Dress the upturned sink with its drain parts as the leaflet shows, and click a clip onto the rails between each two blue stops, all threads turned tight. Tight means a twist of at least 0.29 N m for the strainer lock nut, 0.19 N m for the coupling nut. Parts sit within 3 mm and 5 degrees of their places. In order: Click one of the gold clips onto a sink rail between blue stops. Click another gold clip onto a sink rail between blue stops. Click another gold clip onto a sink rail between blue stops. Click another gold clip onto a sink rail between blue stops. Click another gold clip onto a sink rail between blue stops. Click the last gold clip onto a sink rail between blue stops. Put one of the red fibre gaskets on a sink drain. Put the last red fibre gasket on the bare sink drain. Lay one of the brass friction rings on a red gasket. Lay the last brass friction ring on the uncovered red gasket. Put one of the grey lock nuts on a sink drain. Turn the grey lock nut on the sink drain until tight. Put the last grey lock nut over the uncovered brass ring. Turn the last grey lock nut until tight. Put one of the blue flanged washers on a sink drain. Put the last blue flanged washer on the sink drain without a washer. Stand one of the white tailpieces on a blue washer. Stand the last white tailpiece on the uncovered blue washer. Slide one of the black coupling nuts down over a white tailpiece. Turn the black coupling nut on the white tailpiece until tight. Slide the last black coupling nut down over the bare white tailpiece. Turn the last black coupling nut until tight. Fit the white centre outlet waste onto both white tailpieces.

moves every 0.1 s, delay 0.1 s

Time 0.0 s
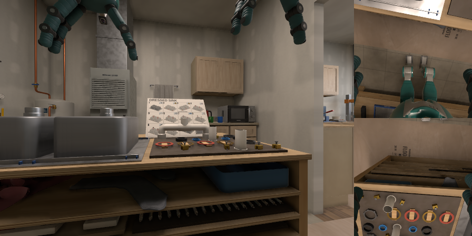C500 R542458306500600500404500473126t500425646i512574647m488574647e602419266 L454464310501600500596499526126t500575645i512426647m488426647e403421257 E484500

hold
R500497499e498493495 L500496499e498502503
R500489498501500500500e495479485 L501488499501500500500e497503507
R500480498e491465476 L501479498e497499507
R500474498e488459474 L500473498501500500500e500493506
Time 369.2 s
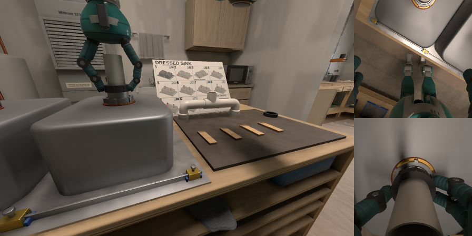C520 R461505323500600500597500524047t500467646i512532646m488531646e535451334 L419461275501600500570499571126t500575645i512426647m488426647e403432208 E454520

R500501500500556499500
R501500500500555499500e501494499
R501500499499555500500
R501500499499556500500
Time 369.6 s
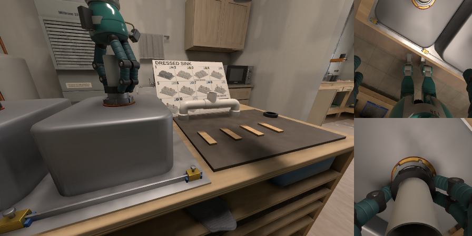C520 R461506323500600500582500443047t500467646i512532646m488531646e535448333 L419461275501600500570499571126t500575645i512426647m488426647e403432208 E454520

R501500499499556500500
R501501499499556499500e500492498
R501501499499556499500
R501501499499556500500
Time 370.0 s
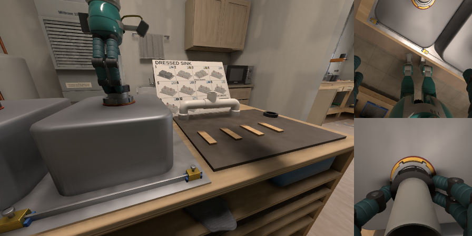C520 R461505323500600500512500401047t500467646i512531646m488531646e535446332 L419461275501600500570499571126t500575645i512426647m488426647e403431208 E454520

R501500498499556500500t500510498i500493499m500495500
R501501498499555499500t500504499i500497500m500498500
R501501498499554499500t500499500i500501500m500501500
R501500498499537500500t500498500i500502500m500502500
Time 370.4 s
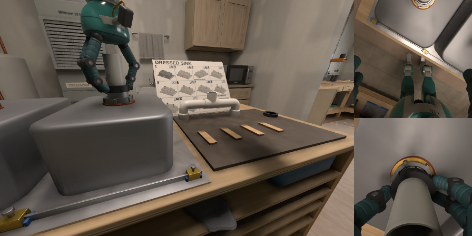C520 R461505324500600500434500425048t500466646i512532646m488531646e535443332 L419460275501600500570499571126t500575645i512426647m488426647e403431208 E454520

Rt500497500i500503500m500503500
R500501498500502500500t500497500i500504500m500504500
Rt500495500i500506500m500507500
R500500499500500500500t500495500
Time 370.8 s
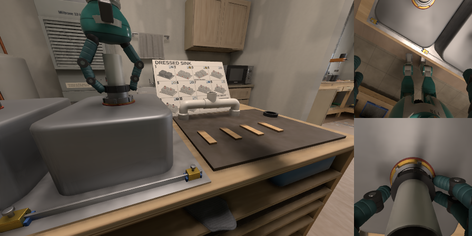C520 R461505323500600500413500451055t500462646i512534646m488534646e535443332 L419460275501600500570499571126t500575645i512426647m488426647e403431208 E454520

Rt500497500m500504500
R500500501500499500500t500499500
R500500501500480500500t500501500e500498499
R500500500500457500500
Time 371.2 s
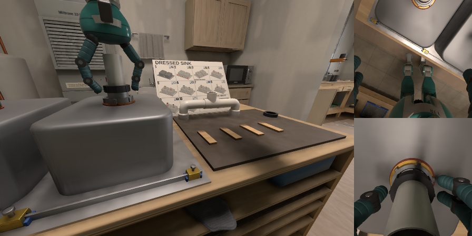C520 R461505323500600500413500450063t500458646i512539646m488539646e535443332 L419460275501600500570499571126t500575645i512426647m488426647e403431208 E454520

R500500500500446500500
R500501500500443500500
R499499500501442501500
R500500500501443501500
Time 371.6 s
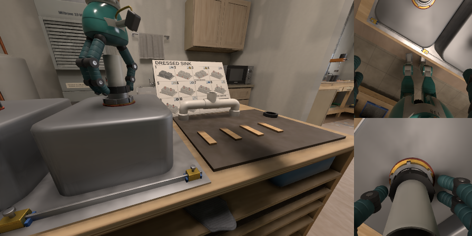C520 R461506323500600500470500405063t500459646i512539646m488539646e535445332 L419461275501600500570499571126t500575645i512426647m488426647e403432208 E454520

R501500500500443500500
R500500500500442500500e500503501
R499500500501442501500
R500500500501443501500
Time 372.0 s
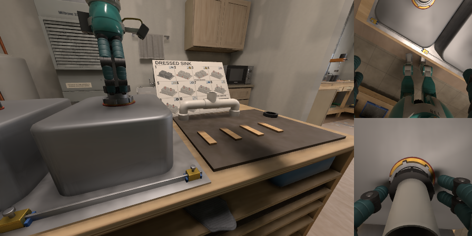C520 R461506323500600500554500416063t500459646i512539646m488539646e535447333 L419461275501600500570499571126t500575645i512426647m488426647e403432208 E454520

R501500500501443500500
R500500500500443500500
R500500500500442500500
R500500501501442500500e500502500
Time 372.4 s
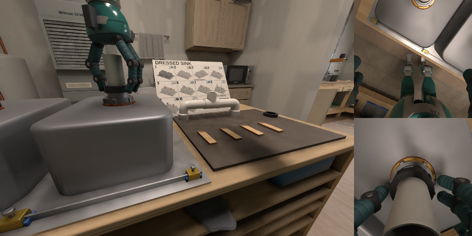C520 R461506323500600500599500487063t500459646i512539646m488539646e535450334 L419461275501600500570499571126t500575645i512426647m488426647e403431208 E454520

R500500500501443501500
R500500500500443500500t500503500i500498500m500498500
R500501500500442500500t500505500i500495500m500495500
R499499500501444501500t500505500
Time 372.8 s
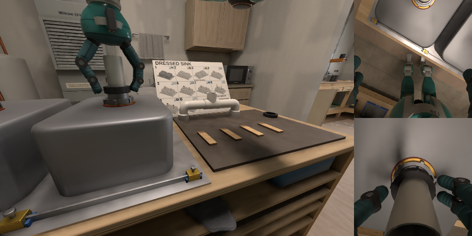C520 R461506323500600500574500567062t500460646i512539646m488539646e535452334 L419461275501600500570499571126t500575645i512426647m488426647e403432208 E454520

R500500500501462500500t500505500i500495500m500495500
R500500500500485500500t500505500i500495500m500495500
R500500500t500505500i500495500m500495500
Rt500501500i500499500m500500501
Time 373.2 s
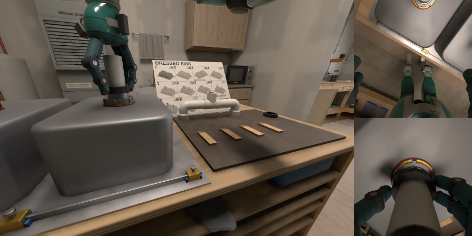C520 R461506323500600500527500596052t500465646i512534647m488534646e534454334 L419461275501600500570499571126t500575645i512426647m488426647e403432208 E454520

R500500500500502500500t500505499i500497500m500497500
R500500500500520500500t500512497i500492498m500492498e500495499
R500500500500542500500t500520495i500486497m500486497
R500500500499554500500t500522494i500484496m500484496
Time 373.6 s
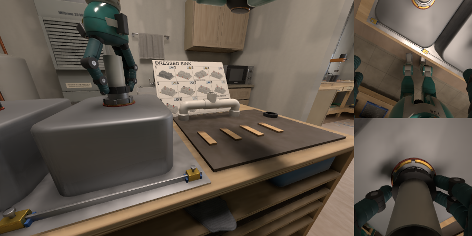C520 R461506323500600500538500592050t500466646i512533647m488533647e535453334 L419461275501600500570499571126t500575645i512426647m488426647e403432208 E454520

R500500500499557500500t500522494i500482496m500484496
R500500500500557499500m500484496
R500500500500556499500e500492499
R501500500499547500500
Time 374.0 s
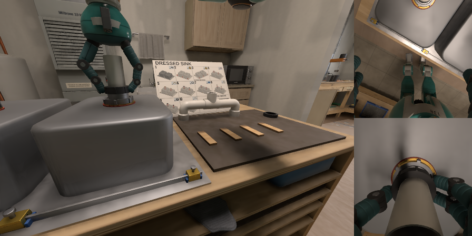C520 R461506323500600500594500533046t500468645i512532646m488531646e535452334 L419461275501600500570499571126t500575645i512426647m488426647e403432208 E454520

R501500500499535500500
R501500500500528500500
R501500500500527499500
R501500500500527499500
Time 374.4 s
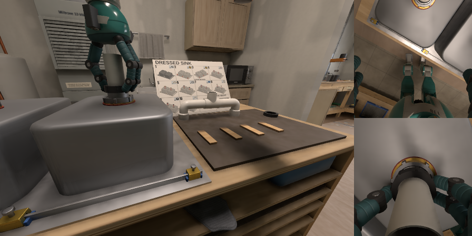C520 R461506323500600500597501476046t500468645i512532646m488531646e535449333 L419460275501600500570499571126t500575645i512426647m488426647e403431208 E454520

R501500500500527500500
R501500499499526500500
R501500499499526500500
R501500499500527499500
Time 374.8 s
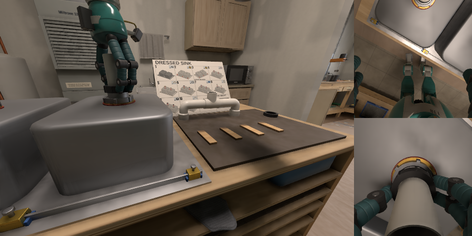C520 R461506323500600500579500439046t500468645i512531646m488530646e535448333 L419460275501600500570499571126t500575645i512426647m488426647e403431208 E454520

R502500499500527499500
R502500499499527500500e502496499
R500500500500493500500
hold
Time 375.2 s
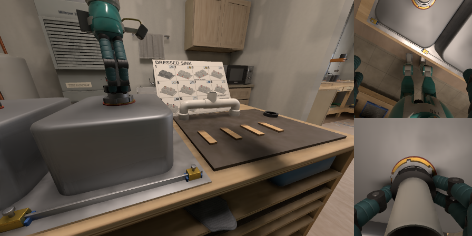C520 R461506323500600501549501413046t500468645i512531646m488530646e535447333 L419461275501600500570499571126t500575645i512426647m488426647e403431208 E454520

hold
hold
hold
R501500499500508500500
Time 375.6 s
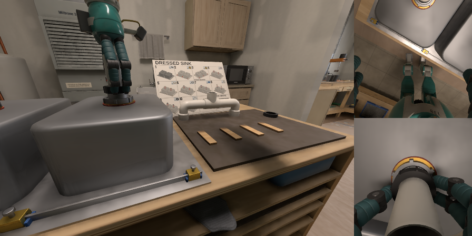C520 R461506323500600501562501421046t500468645i512532646m488530646e534448333 L419461275501600500570499571126t500575645i512426647m488426647e403432208 E454520

R501500499500516500500
R500500500500518500500
R500500499499517500500
R501500499499512500500
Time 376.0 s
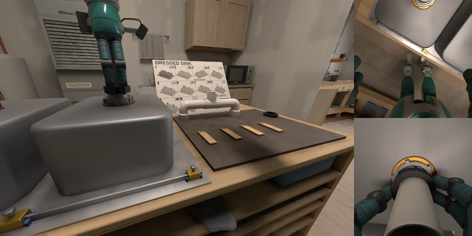C520 R461506323500600501544501410046t500468645i512532646m488530646e534447333 L419461275501600500570499571126t500575645i512426647m488426647e403432208 E454520

hold
hold
R501500499500498500500t500517496i500487498m500489498
R500500499500495500500t500506499i500496499m500496499
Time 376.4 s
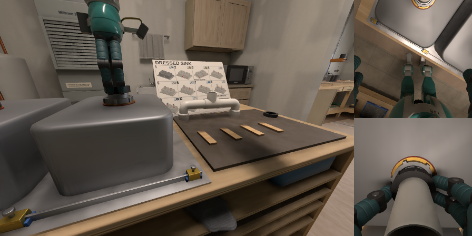C520 R461506323500600501538501408046t500468645i512531646m488530646e535447333 L419461275501600500570499571126t500575645i512426647m488426647e403432208 E454520

Rt500499500i500501500m500501500
Rt500498500i500502500m500502500
Rt500497500i500503500m500504500
Rt500497500i500504500m500505500
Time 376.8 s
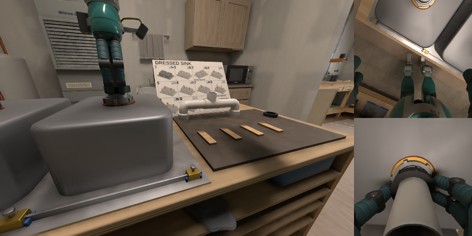C520 R460506323500600501542501409051t500465646i512533646m488532646e534448333 L419461275501600500570499571126t500575645i512426647m488426647e403432208 E454520

Rt500494500i500506500m500507500
hold
Rt500497500
hold
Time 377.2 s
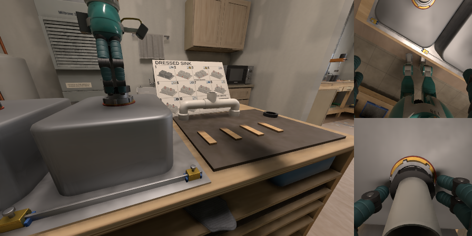C520 R461506323500600501542501409062t500459646i512539646m488539646e534448333 L419461275501600500570499571126t500575645i512426647m488426647e403432208 E454520

R500497500
R501493500
R500486501
R500480501
R500474500
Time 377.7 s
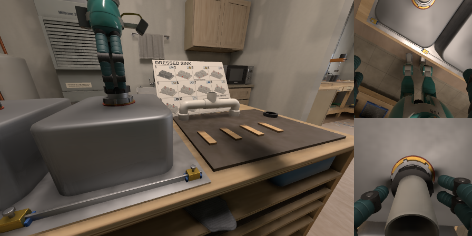C520 R461503323500600501542501409063t500459646i512539646m488539646e535446333 L419461275501600500570499571126t500575645i512426647m488426647e403432208 E454520

R500470500
R501468501
R504469502
R512474505
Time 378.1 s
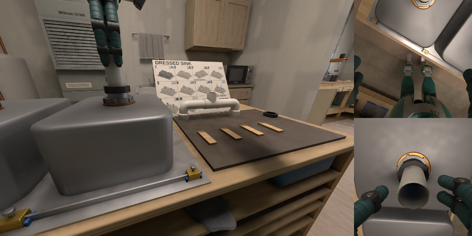C520 R461490323500600500542501409063t500459646i512539646m488539646e534441331 L419461275501600500570499571126t500575645i512426647m488426647e403432208 E454520

R522482510t500499500i500501500m500501500
R536492515
R547499520
R554505524
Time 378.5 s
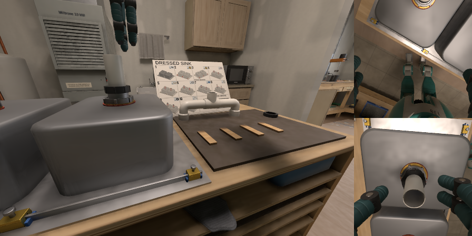C520 R471482327500600500542501409063t500459646i512540646m488539646e544439331 L419461275501600500570499571126t500575645i512426647m488426647e403432208 E454520

R558509525500500499500
R559512525e557504492
R559513525e554503486
R559513525
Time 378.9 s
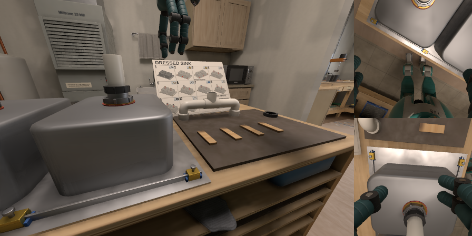C520 R496485338500600500542500409064t500459646i512540646m488540646e568441329 L419461275501600500570499571126t500575645i512426647m488426647e403431208 E454520

R558513526
R558516526
R558517526501499499500
R557517525
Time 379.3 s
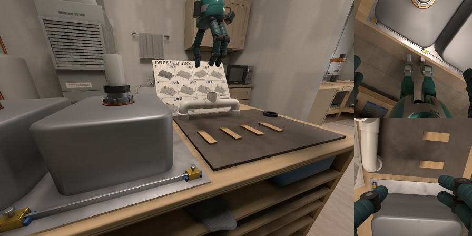C520 R522492349500600500542500409064t500459646i512540646m488540646e590443321 L419460275501600500570499571126t500575645i512426647m488426647e403431208 E454520

R557518525
R557519525
R557520525500500500500
R557521525e515502485
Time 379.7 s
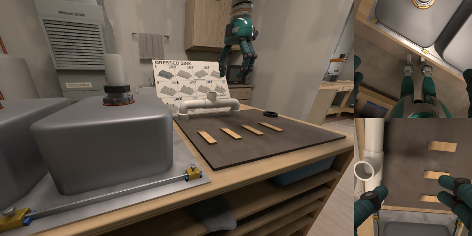C520 R548500360500600500543500410064t500459646i512540646m488540646e603444310 L419460275501600500570499571126t500575645i512426647m488426647e403431208 E454520

R556522525e511503489
R555523525e506502494
R556524524e503502497
R555524524
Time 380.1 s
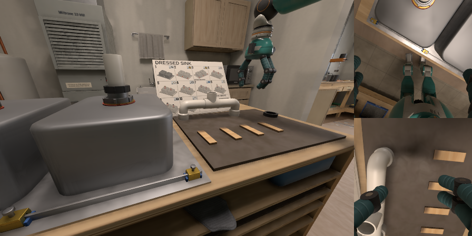C520 R573510370500600500543500410064t500459646i512540646m488540646e608444305 L419461275501600500570499571126t500575645i512426647m488426647e403432208 E454520

R555526524
R550528522
R544530519500500500500
R534529515
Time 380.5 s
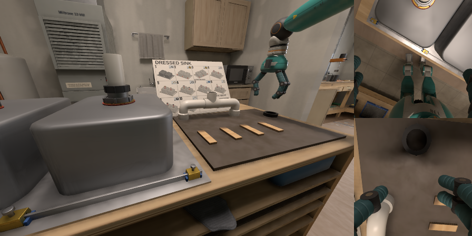C520 R597521380500600500543500410064t500459646i512540646m488540646e606446308 L419460275501600500570499571126t500575645i512426647m488426647e403431208 E454520

R524525511
R514519506
R506514502
R501508500
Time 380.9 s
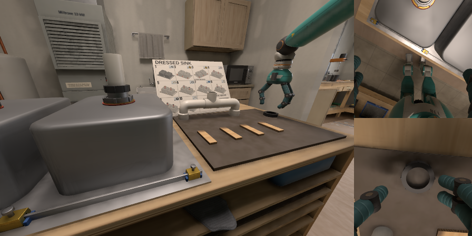C520 R609532385500600500543500410064t500459646i512540646m488540646e600449315 L419460275501600500570499571126t500575645i512426647m488426647e403431208 E454520

hold
hold
hold
R500502499
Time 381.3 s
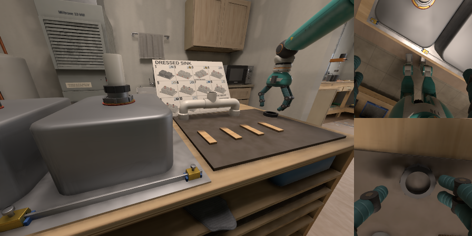C520 R609534385500600500543500410064t500459646i512540646m488540646e600450315 L419460275501600500570499571126t500575645i512426647m488426647e403431208 E454520

R500504498
R500509497
R500513496
R500514497
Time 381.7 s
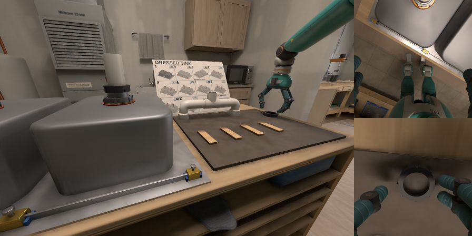C520 R609536384500600500543500410064t500459646i512540646m488540646e600450315 L419460275501600500570499571126t500575645i512426647m488426647e403431208 E454520

R500512499
R500508500
R500504500
hold
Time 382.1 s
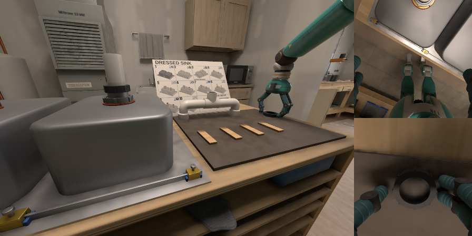C520 R609541384500600500543500410064t500459646i512540646m488540646e599451316 L419460275501600500570499571126t500575645i512426647m488426647e403431208 E454520

hold
Rt500504500i500496500m500496500
Rt500505500i500495500m500495500
Rt500505500
Rt500505500i500495500m500495500
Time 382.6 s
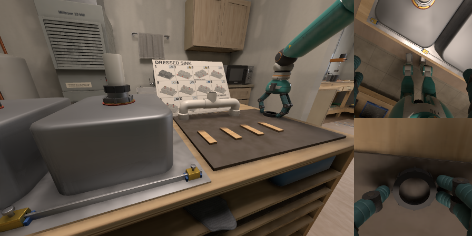C520 R609541384500600500543500410057t500462646i512537646m488536646e599451317 L419460275501600500570499571126t500575645i512426647m488426647e403431208 E454520

Rt500505500i500495500m500495500
Rt500505500i500495500
Rt500501499i500499500m500500501
Rt500505499i500498500m500498500
Rt500508498i500495499m500495499
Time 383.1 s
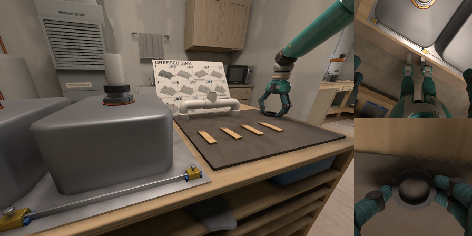C520 R609541384500600500543500410052t500465646i512534647m488534647e599451317 L419460275501600500570499571126t500575645i512426647m488426647e403431208 E454520

Rt500510498i500493499m500493498
Rm500493499
Ri500492499m500493499
hold
hold
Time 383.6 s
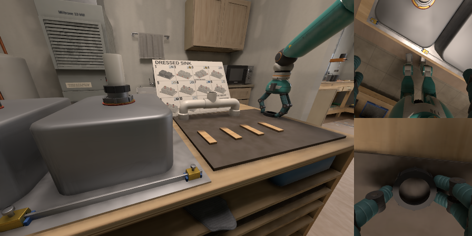C520 R609541384500600500543500410050t500466645i512533647m488533646e599451317 L419460275501600500570499571126t500575645i512426647m488426647e403431208 E454520

R500498500
R500496500
R498492499
R494488498500499500500
R486482495500496500500
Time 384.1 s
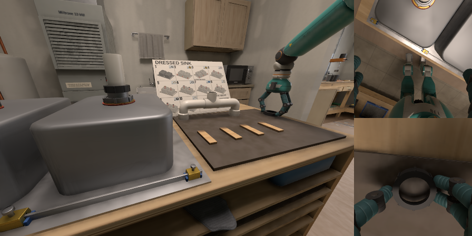C520 R609539383500600500543500410050t500466645i512533647m488533646e600450316 L419460275501600500570499571126t500575645i512426647m488426647e403431208 E454520

R476478492500493500500
R465475488500488500500
R456474485500482500500e512494485
R450473482500477500500e510497488
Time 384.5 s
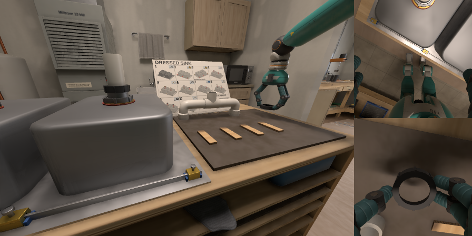C520 R599530380500600500553500415050t500466645i512533647m488533646e604446310 L419460275501600500570499571126t500575645i512426647m488426647e403431208 E454520

R446473481500473500500e506498493
R445474480500469500500
R444474481499466500500
R444476480499464500500
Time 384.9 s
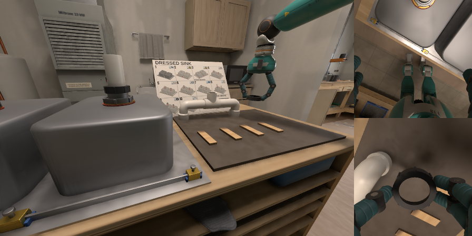C520 R575519372500600501582500443050t500466645i512533647m488533646e607445306 L420461275501600500570499571126t500575645i512426647m488426647e403431208 E454520

R444476480500462500500
R444476480500460500500
R444477480499459500500
R443479480499458500500
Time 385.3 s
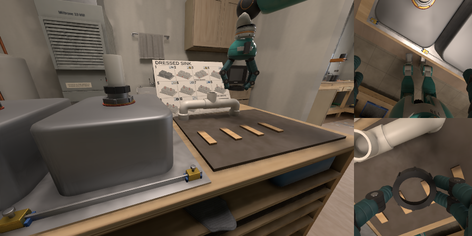C520 R550508364501600501600499497050t500466645i512533647m488533646e603445311 L419461275501600500570499571126t500575645i512426647m488426647e403432208 E454520

R443479480500457500500
R443479480500456500500
R443480480499455500500
R443481480499455500500e459495520
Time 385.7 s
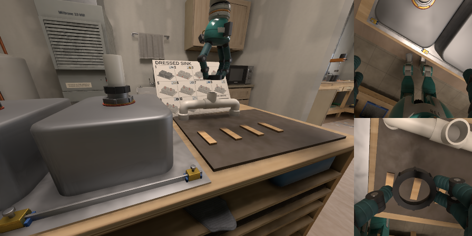C520 R525498355501600501580499560050t500466645i512533647m488533646e591444321 L419461275501600500570499571126t500575645i512426647m488426647e403432208 E454520

R442481480500456500500e454492518
R442482480500457500500e452491515
R442483480500458500500e448495513
R442484480500459501500e446494509
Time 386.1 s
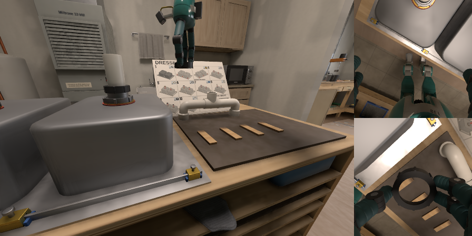C520 R499490346501600501525499597050t500466645i512533647m488533646e570441329 L419461275501600500570499571126t500575645i512426647m488426647e403431208 E454520

R441485479499461501500
R441484479500463501500
R441486480500465500500
R442487480500469500500
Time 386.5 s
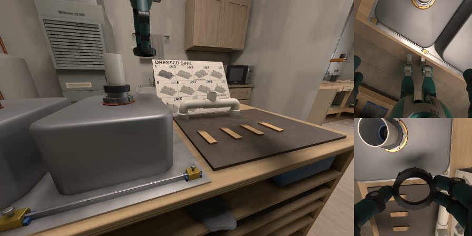C520 R473482338500600500466500594050t500466645i512533647m488533646e545439331 L419460275501600500570499571126t500575645i512426647m488426647e403431208 E454520

R444488480500473501500
R451490483500479501500
R460493486500485500500
R472495490501490501500
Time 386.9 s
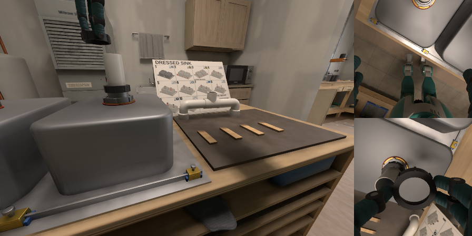C520 R448477330500600500431500572050t500466645i512533647m488533646e520438326 L419460275501600500570499571126t500575645i512426647m488426647e403431208 E454520

R483497494501495501500
R492498498
hold
hold
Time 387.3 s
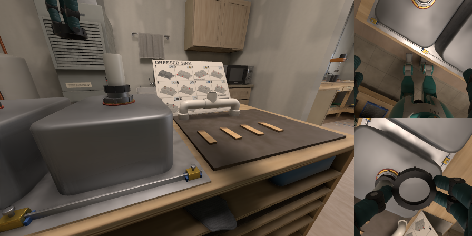C520 R440475327500600500424500565050t500466645i512533647m488533646e511438322 L419460275501600500570499571126t500575645i512426647m488426647e403431208 E454520

hold
hold
B500501501
B503505510
B509513526
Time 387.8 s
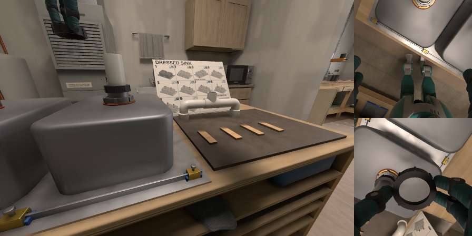C520 R440475327499600500424499565050t500466645i512533647m488533646e512438322 L419460275501600500570499571126t500575645i512426647m488426647e403431208 E454520

B514521542
B516526551
R496501498 B516527552
B513523544
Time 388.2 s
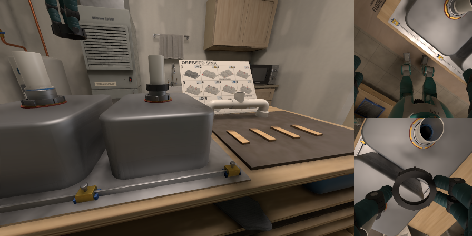C520 R439476327500600500424500565050t500466645i512533647m488533646e516438322 L419461275501600500570499571126t500575645i512426647m488426647e405431211 E454520

B509515529
B503505512
hold
hold
